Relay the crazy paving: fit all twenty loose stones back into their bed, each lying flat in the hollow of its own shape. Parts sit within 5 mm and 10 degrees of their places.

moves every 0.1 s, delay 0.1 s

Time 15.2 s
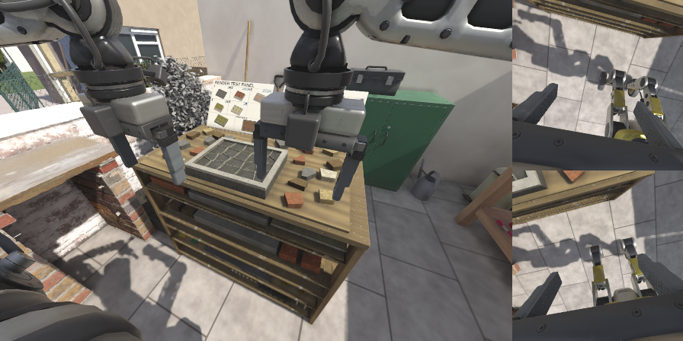C537 R518545302500600500592500460110e581502270 L456545311500600500592500460110e391501281 E524536

hold
R500497500 L500497500
R500491500e500491500 L500491500e500491500
R500483500e500482500 L500483500e500482500
R500477500e500478500 L500477500e500477500
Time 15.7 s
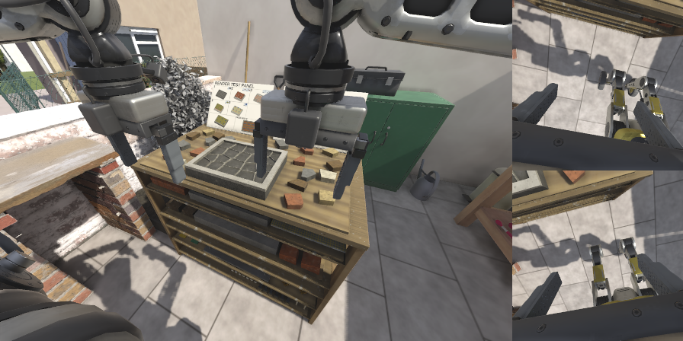C537 R518544302500600500592500460110e581503270 L456545311500600500592500460110e391502280 E524536

R500474500e499477500 L500474500e501476499
R500476500e499478500 L500477500e501478500
R500479500e500479500 L500479500e500480500
R500482500e500480500 L500482500e500481500
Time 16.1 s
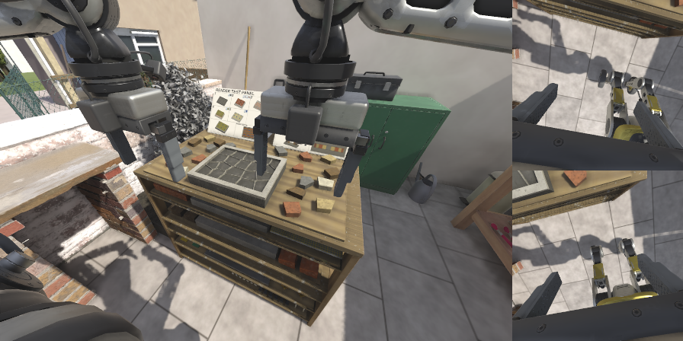C537 R518543302500600500592500460110e581501270 L456544311500600500592500460110e391500280 E524536

R500487500e501483501 L500487500e499484501
Re501491501
hold
L500500500
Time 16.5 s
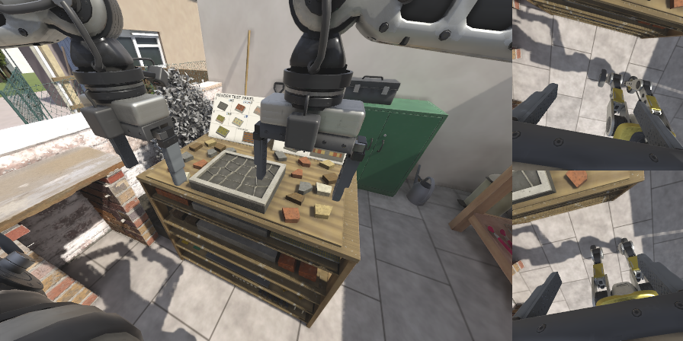C537 R518545302500600500592500460110e581502270 L456546311500600500592500460110e391501281 E524536

R500499500
hold
hold
hold
L499500501500499500500
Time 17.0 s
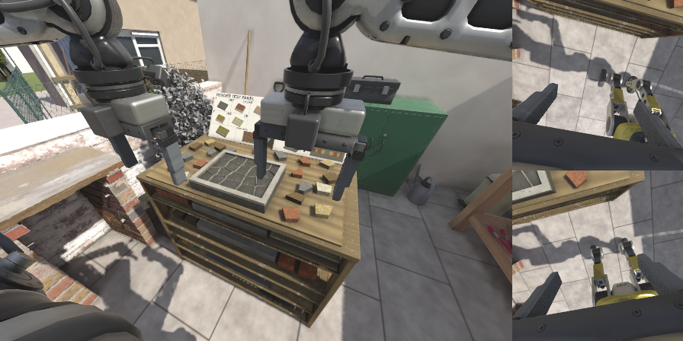C537 R518545302500600500592500460110e581502270 L456546311500600500592500460110e391501281 E524536

L497499502500498499500
L496499502500498499500e497502496
L495499502500498499500e497501495
L495499502500497499500e496504496
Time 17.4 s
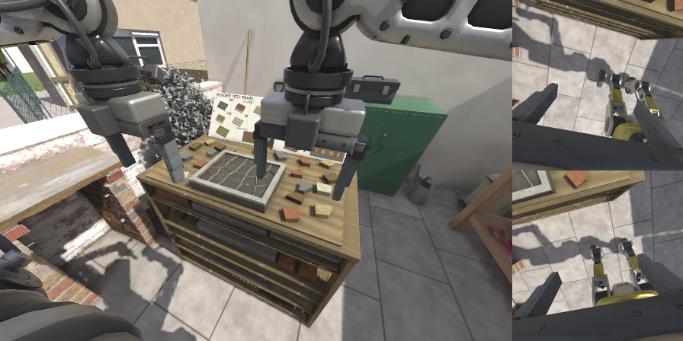C537 R518545302500600500592500460110e581502270 L454545311501600500593499462110e390502280 E524536

L494499503501496498500e495506495
L492499504501496498500e494507493
L491499504500495497500e494508493
L491499504499495497500e494509494
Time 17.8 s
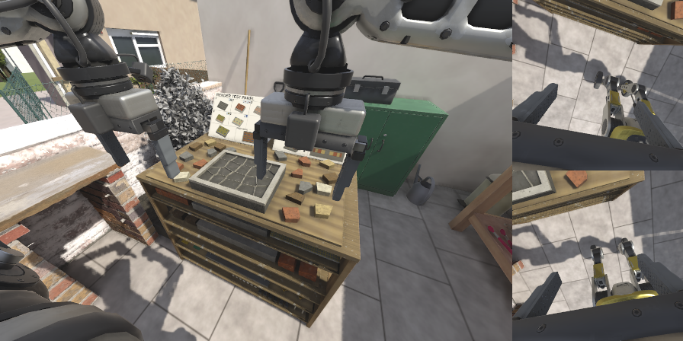C537 R518545302500600500592500460110e581502270 L451545313504600501595496468110e388504278 E524536

L491499504500495497500e494510495
L491500505500495497500e494511495
L491501505499495496500e494512495
L491502504499495496500
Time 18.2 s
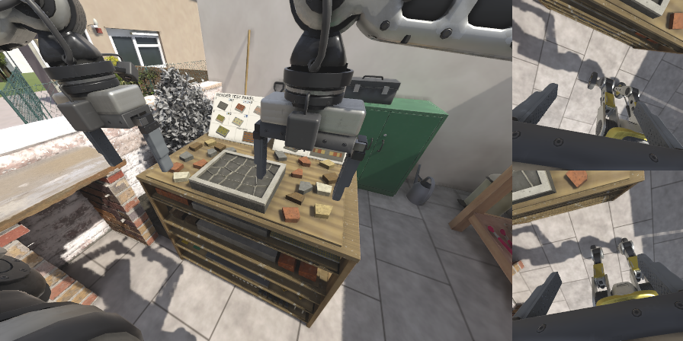C537 R518545302500600500592500460110e581502270 L447545315511599501597490477110e384511275 E524536

L491502504499495496500
L492503505499496496500e495515498
L493504505499496496500e497516501
L495504505498496496500e497516502
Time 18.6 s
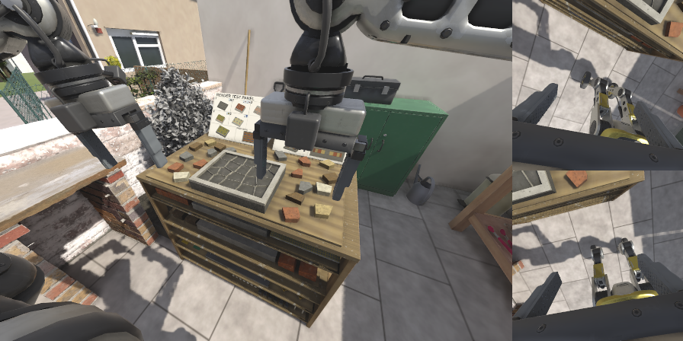C537 R517545302500600500592500460110e581502270 L444546317517599500597484483110e383516273 E524536

L496504505498497496500e498517504
L497504506498498496500e499516505
L498505506498499497500e500515507
L500505506498499498500e500515508
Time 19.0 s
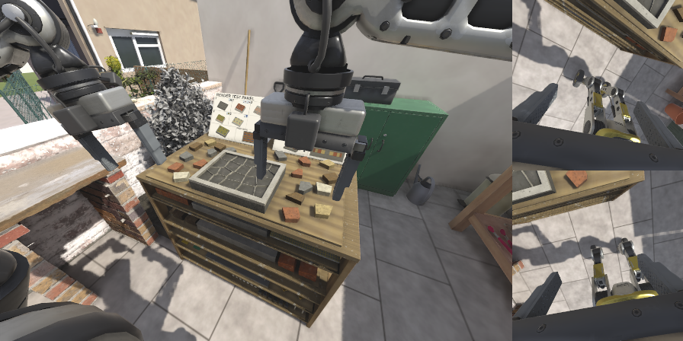C537 R518545302500600500592500460110e581502270 L442548319523597498597477488110e382523275 E524536

L501504507499500498500e501513509
L502503507499500498500e502511510
L503502507498500499500e503508511
L503502507498501500500e504506512
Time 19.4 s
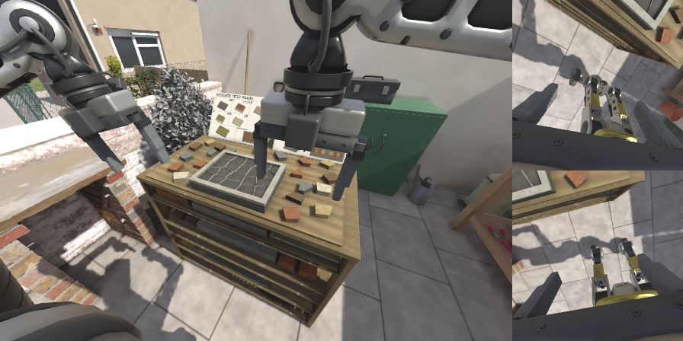C537 R518545302500600500592500460110e581502270 L442550322526596496596474488110e382529278 E524536

L504502507e504505512
L504501507500501501500
L503499507500501502500
L503498507500501503500
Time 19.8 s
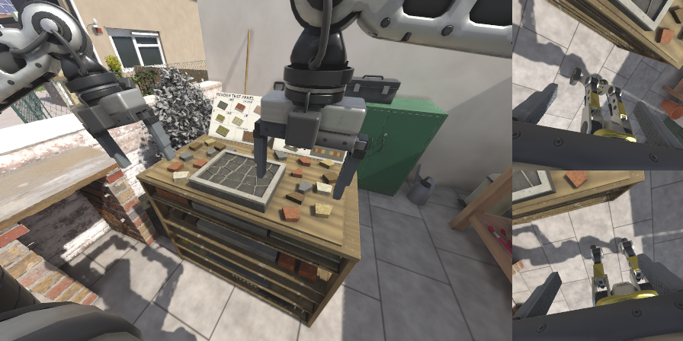C537 R518545302500600500592500460110e581502270 L444549326524597494596475487110e385530285 E524536

L502498508500501503500e506498512
L501497507500501503500e506498511
Re500500499 L500496506501501504500e505491507
L500495506501500505500e505490506
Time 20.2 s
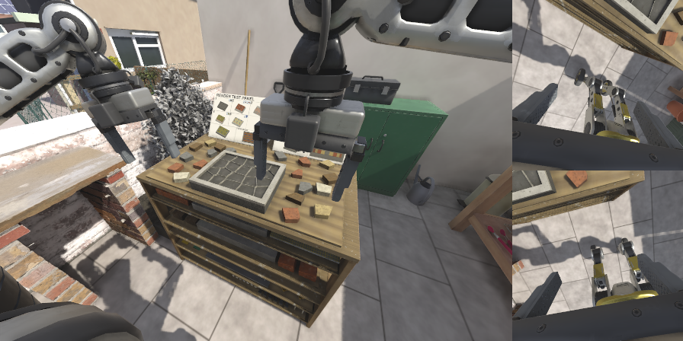C537 R517546302500600500592500460110e581502270 L445549329520598493597479486110e387531290 E524536

L499493508502499506500e505486505
L497492508502499507500e506485506
L496492508502499506500e505485504
L495492506502498505500
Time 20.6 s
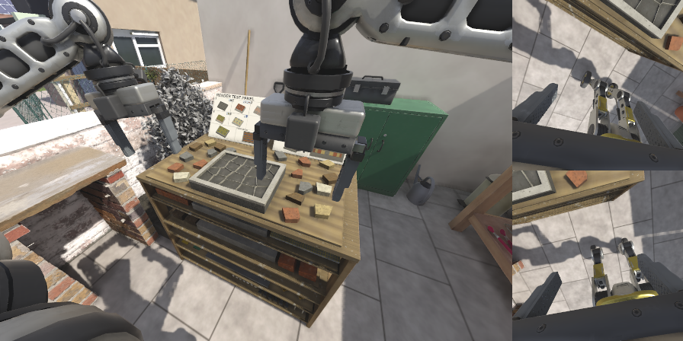C537 R518545302500600500592500460110e581502270 L444547331513599495598487486110e389527291 E524536

L495493504501498505500
L495494504501498504500e502492501
L496495504502498504500e502490500
L496494503502499504500e501491499
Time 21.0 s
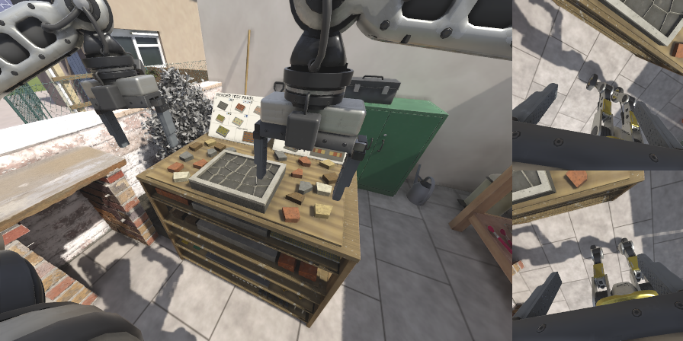C537 R518545302500600500592500460110e581502270 L442543333506600498599494489110e390521292 E524536

L495495502501499503500e502492500
L496496502501498502500
L496497502501498502500
L497497501
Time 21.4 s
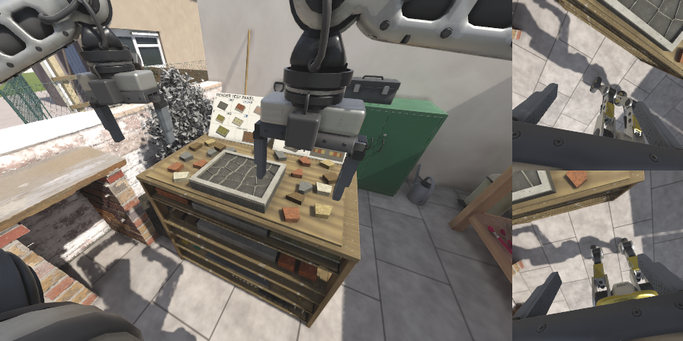C537 R518545302500600500592500460110e581502270 L440541334501600500600499492110e391519292 E524536

L498497501500500501500
L499498500500500501500
hold
L500500500
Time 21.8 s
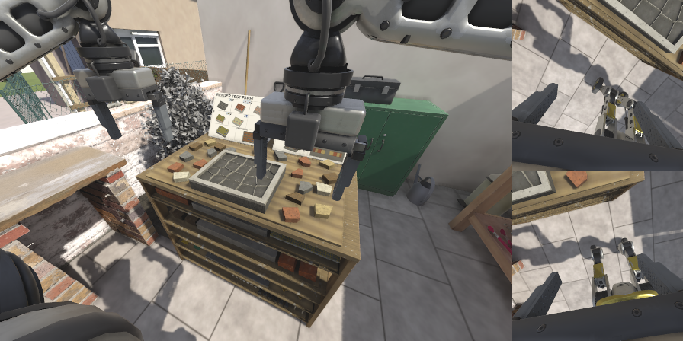C537 R517545302500600500592500460110e581502270 L439541335500600500600500492110e391519292 E524536

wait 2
R508500496500502500500
R519500492500505500500
R533500487500509500500
R543500482500513500500
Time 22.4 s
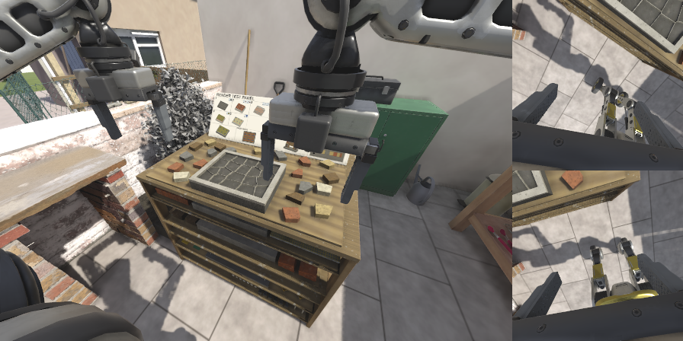C537 R522545300500600500590500456110e585502268 L439541335500600500600500492110e391519292 E524536

R550500478500515500500
R554500477500515500500
R555499477499516500500e541505458
R554500477499516500500
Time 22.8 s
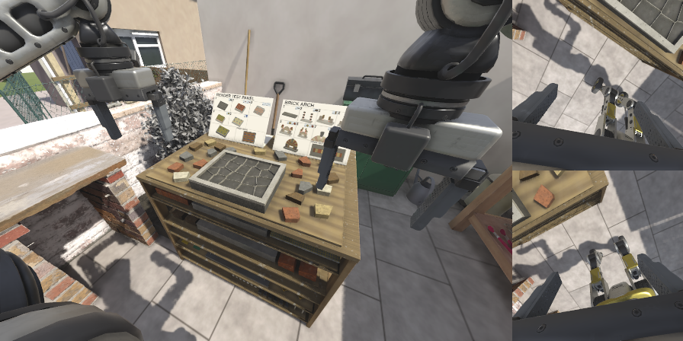C537 R546545290499600500577501436110e608505251 L439541335500600500600500492110e391519292 E524536

R554501477500516499500
R555503477500515499500
R555510477499515500500
R555519477499516500500e521521449
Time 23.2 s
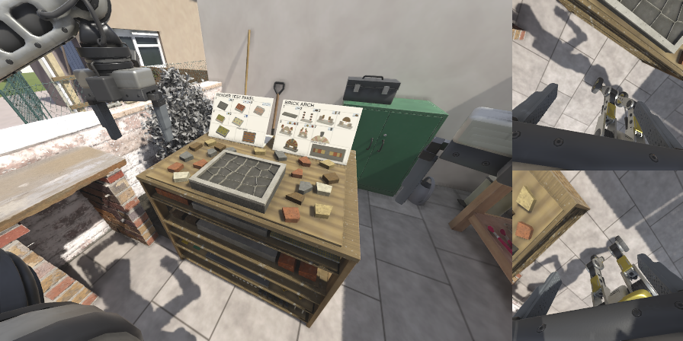C537 R570546280499600501559501419110e622512229 L439541335500600500600500492110e391519292 E524536

R554528478500516499500e516522447
R554534478500516499500
R555538477499516500500
R554538477500515500500
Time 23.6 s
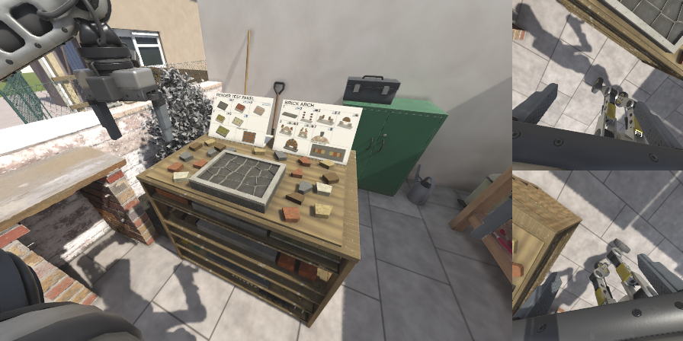C537 R595560271499600500537500407110e628523206 L439541335500600500600500492110e391519292 E524536

R551535478500514499500
R547530481500514499500
R536522486500511499500
R524514490500507499500
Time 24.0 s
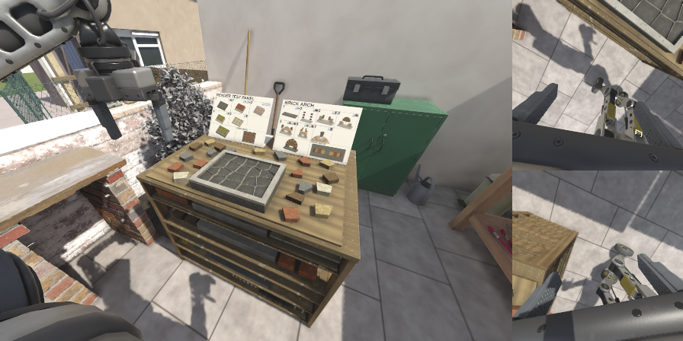C537 R616574261499600500516500401110e626531190 L439541335500600500600500492110e391519292 E524536

R511506496
R503501499
R500500500
hold
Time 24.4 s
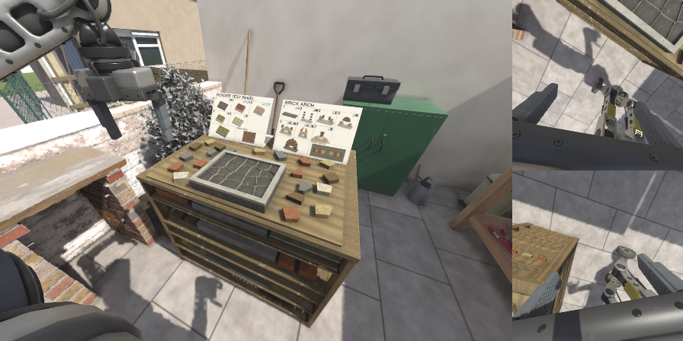C537 R621577260500600500512500401110e626531188 L439541335500600500600500492110e391519292 E524536

B500500501
B500500508
B500500522
R499500501 L499500500e499496497 B500500538
Le499498498 B500500551
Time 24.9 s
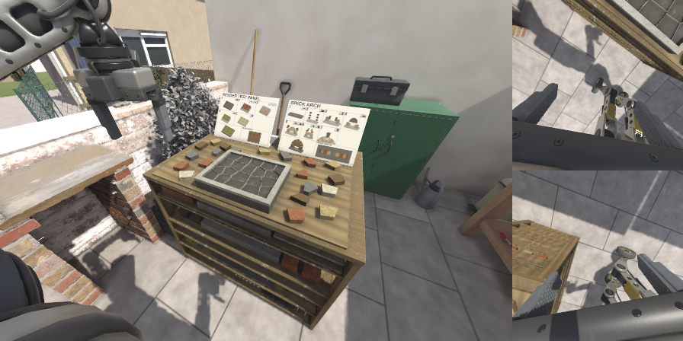C537 R621577260500600500512500401110e626531188 L439541335500600500600500492110e390518292 E524536

R499500501 L499500500 B500500561
R500500501 L499501499500499500500 B500500567
B500500569
B500500566
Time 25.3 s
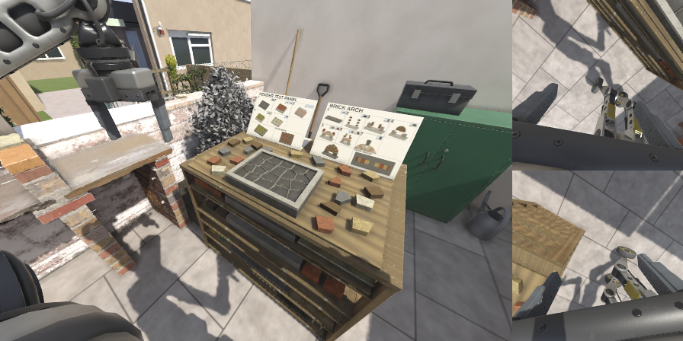C537 R621577260500600500512500401110e625531185 L439541334500600500600500493110e392518295 E524536

L500500500 B500500560
B500500551
B500500539
B500500524
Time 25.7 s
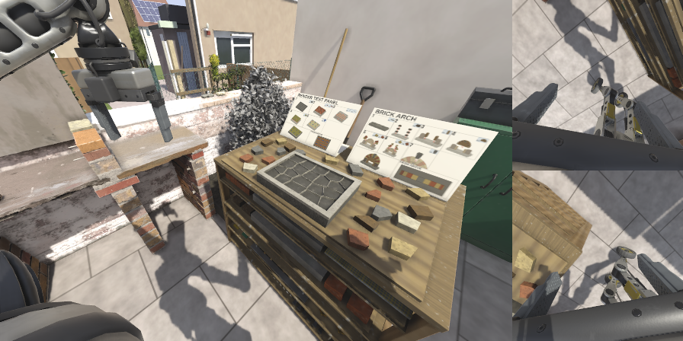C537 R621577260500600500512500401110e626531187 L439541334501600500600499493110e392519293 E524536

R501500499 L501500501 B501500510
R501500498 L502500501500501501500 B505500509
B513500519
R500500502 B522501533
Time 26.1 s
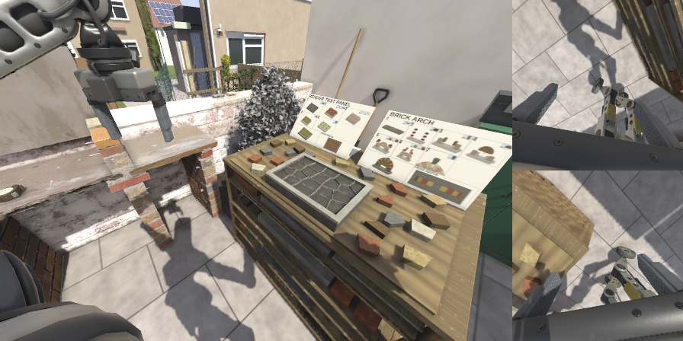C536 R621577260500600500512500401110e626531189 L439541335500600500600500492110e391518293 E524536

L499501501 B530501546
B537502556
R499500501 L499500500500499500500 B542502564
B545503570
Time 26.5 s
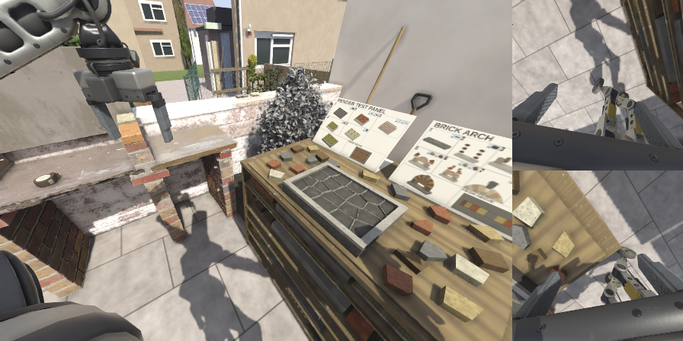C537 R621577260500600500512500401110e626531189 L439541334500600500600500492110e390518292 E524536

B546503573
B546503572
R500500500 B545503570
B542503565
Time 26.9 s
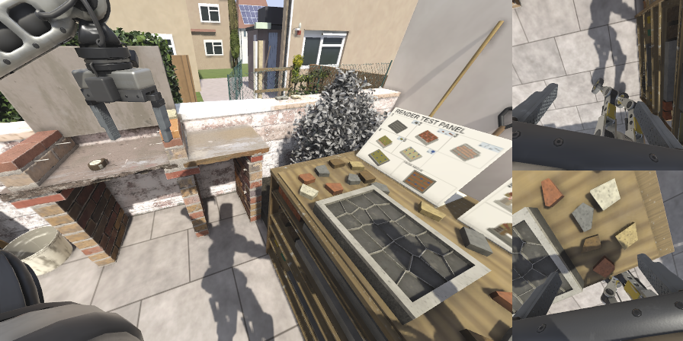C537 R620577260500600500512500401110e626531189 L439541334500600500600500493110e390518292 E524536

B537502558
B531502548
L500499499 B524501537
R500500498 B515500524
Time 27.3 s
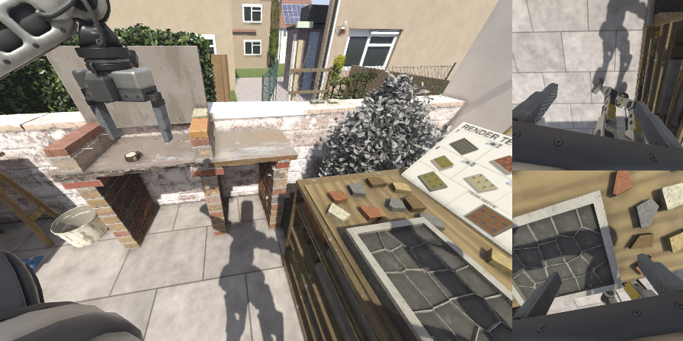C537 R621577260500600500512500401110e625531186 L439541334500600500600500493110e391518292 E524536

L501500499 B506500511
R500499497 L501499499
R500499498
hold
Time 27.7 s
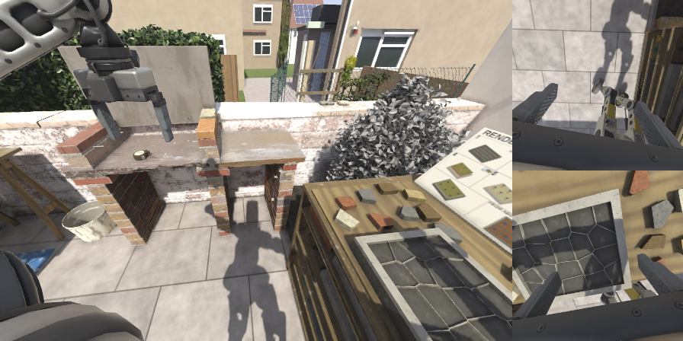C537 R621577260500600500512500401110e626531188 L439541335500600500600500493110e391518292 E524536

hold
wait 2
E488502
E462507
E429512
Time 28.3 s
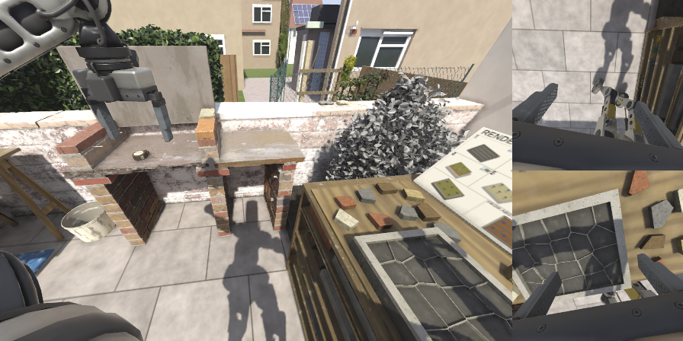C537 R620577263500600500515500401110e627531192 L436541333500600500600500495110e389518289 E523537

E397518
E374522
E361524
E362524
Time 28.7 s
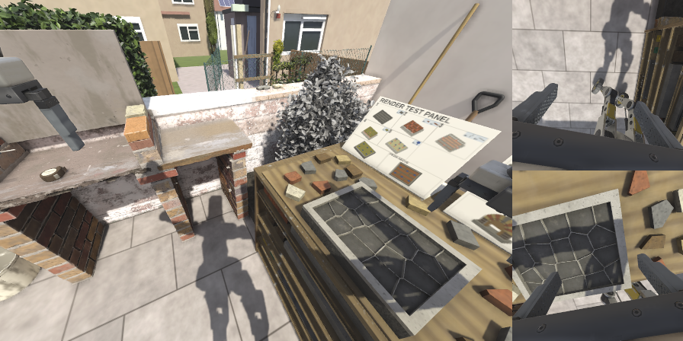C541 R593575311500600500556500417110e630530250 L397539295500600500592500539110e374516235 E497541

E376521
E402517
E437511
hold
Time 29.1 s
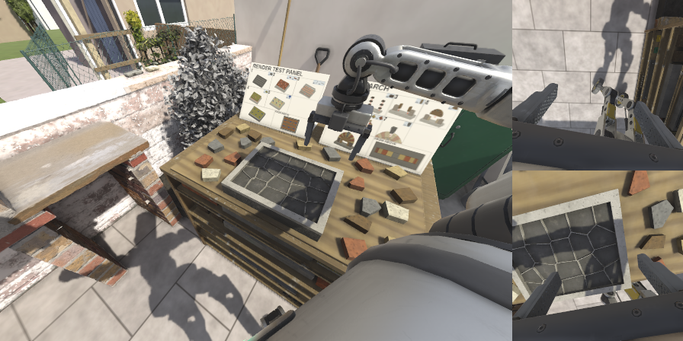C547 R540573347500600500590500456110e603528312 L378537235500600500561500580110e388514172 E467546

hold
hold
hold
hold
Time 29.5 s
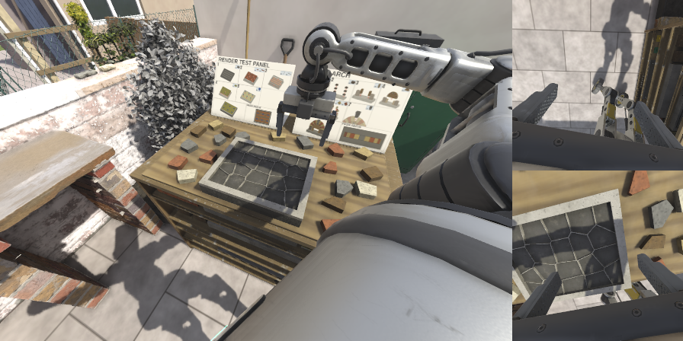C547 R532573349500600500593500463110e597527319 L378537227500600500555500584110e392514164 E463547

hold
R510500501500503500460
R523500502500508500460
R538500503500513500460
R550501505500517500489
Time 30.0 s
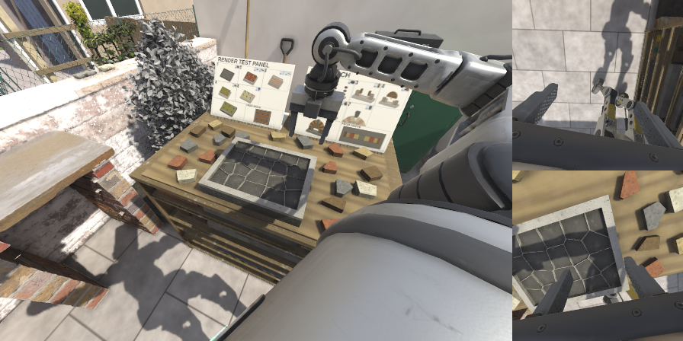C547 R541573350500600500588500453065e602529313 L378537227500600500555500584110e392514164 E463547

R558507505500520500500
R561514505500521500500
R562523506500521500500e518509463
R562531506500521500500e514507467
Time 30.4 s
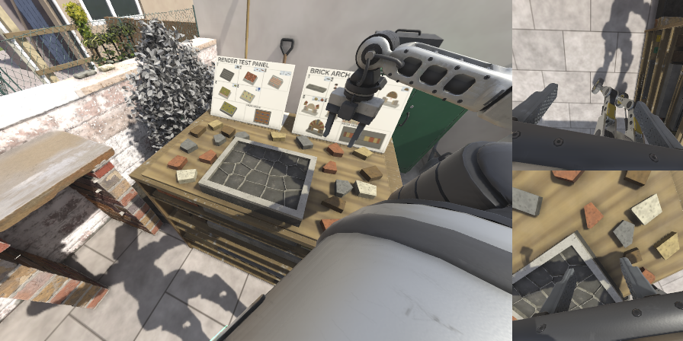C547 R568579353500600500569500427063e612533297 L378537227500600500555500584110e392514164 E463547

R562537506500521500500e510506472
R562540506500521499500e507505478
R559538506500520499500
R555534505500519500500
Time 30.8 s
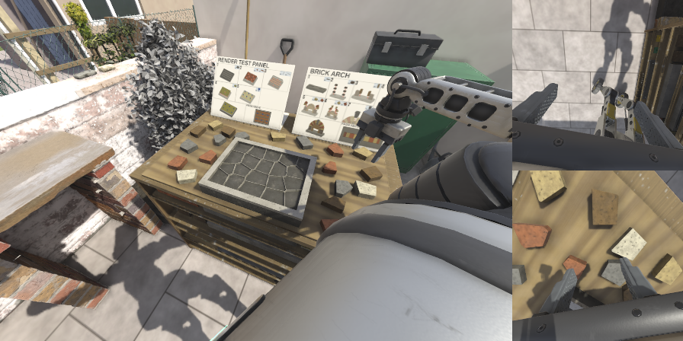C547 R592594355500600500546500411063e615535288 L378537227500600500555500584110e392514164 E463547

R542524504500514500500
R527515503500509499500
R512507502501505499500
hold
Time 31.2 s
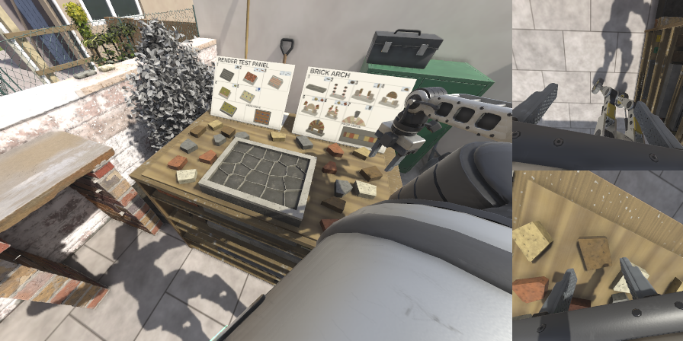C547 R609604357500600500527500404063e616534286 L378537227500600500555500584110e392514164 E463547

hold
hold
R500509501e499504503
R500519501e498506506
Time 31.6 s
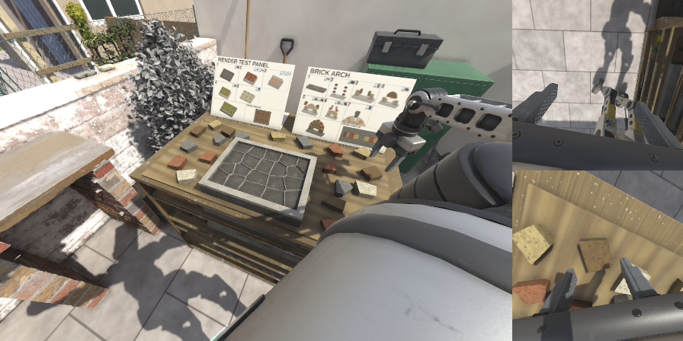C547 R609605357500600500527500404063e616535287 L378537227500600500555500584110e392514164 E463547

R499524502
R499524501
R500519500
R500513500
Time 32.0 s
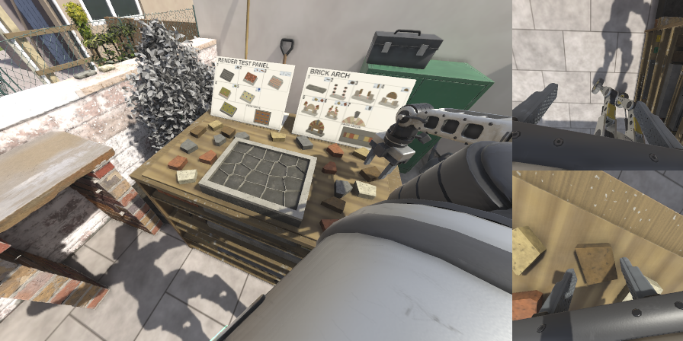C547 R609616357500600500527500404063e615536289 L378537227500600500555500584110e392514164 E463547

R500507500
R500502500500500500460
R500500500499500500460
R499500500499500500460
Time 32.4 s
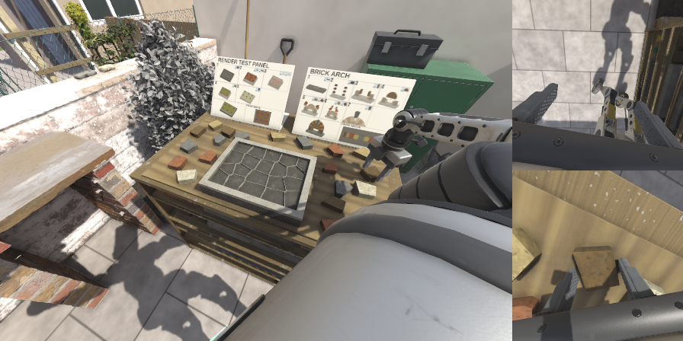C547 R609618357500600500527500404049e615536291 L378537227500600500555500584110e392514164 E463547

R499500500500500500490
R499499500500499500490
R498493500500500500490
R494484502
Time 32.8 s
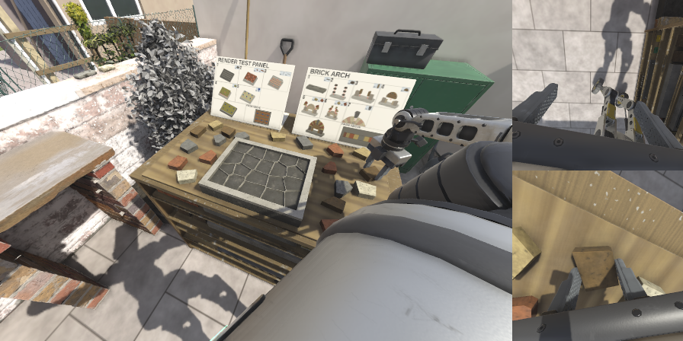C547 R608617357500600499528499404049e614536291 L378537227500600500555500584110e392514163 E463547

R481473504500503500500
R466465508500506500500e499498504
R452462511500508500500e496500512
R443464513500509500500e492499521
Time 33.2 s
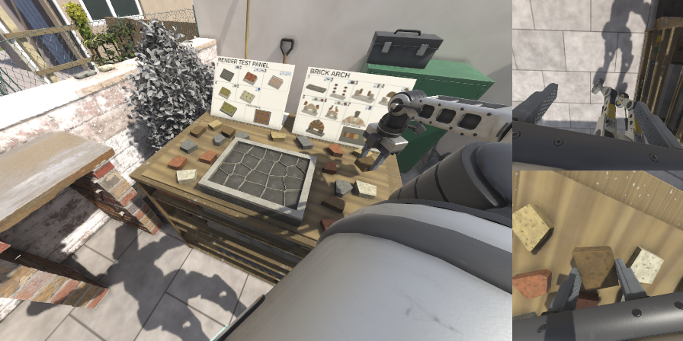C547 R594602360500600500519500402049e614534292 L378537227500600500555500584110e392514164 E463547

R440474514500509500500
R440484514500510501500
R439493513500510501500
R439498514500510500500
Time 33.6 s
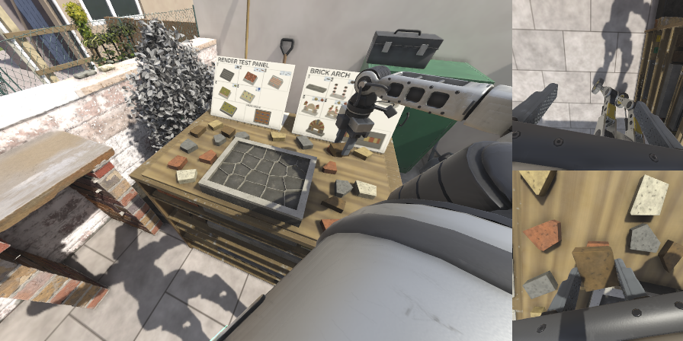C547 R567594366500600500505500400049e607532307 L378537227500600500555500584110e392514164 E463547

R439500514500510500500
R439500514500510501500
R439500514501510501500
R440501514501510500500
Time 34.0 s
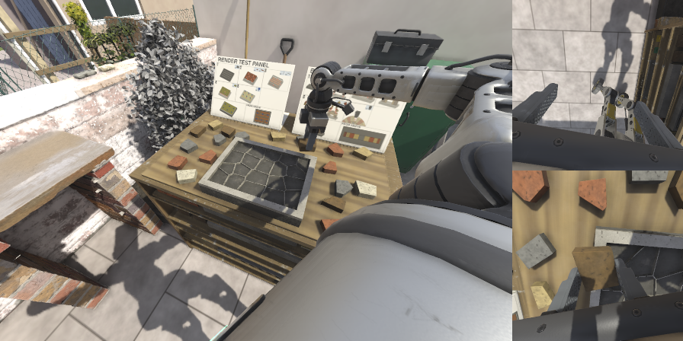C547 R540594372500600500490500401049e592529324 L378537227500600500555500584110e392514164 E463547

R440503514500510500500e453492531
R439504514500510500500
R439504514501509500500
R440505513501509500500
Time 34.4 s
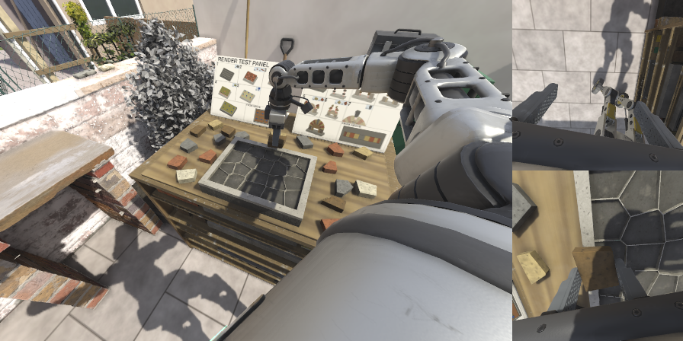C547 R516596377501600499476500403049e575526334 L378536227500600500555500584110e392514164 E463547

R442505513500509501500
R446505512500508501500
R459503509501506500500
R474501506501504500500
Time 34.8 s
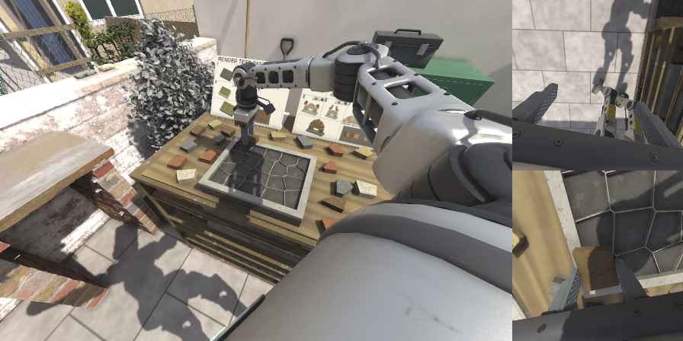C547 R491598383500600499464499407049e550528340 L378536227500600500555500584110e392514164 E463547

R488500504
R497500501500501500500
R500500500
hold
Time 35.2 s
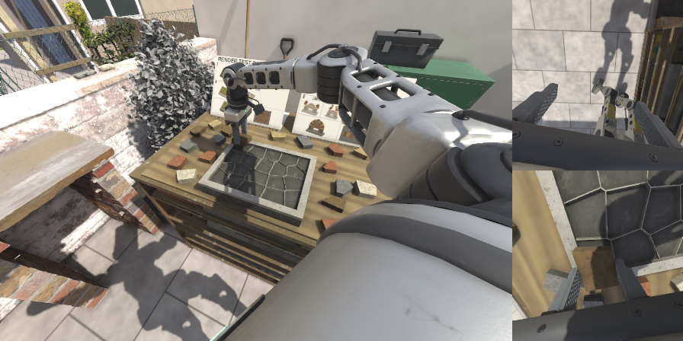C547 R487599384500600500461500408049e542529341 L378536227500600500555500584110e392514164 E463547

hold
R501503500
R501508500
R501512500
R500512499
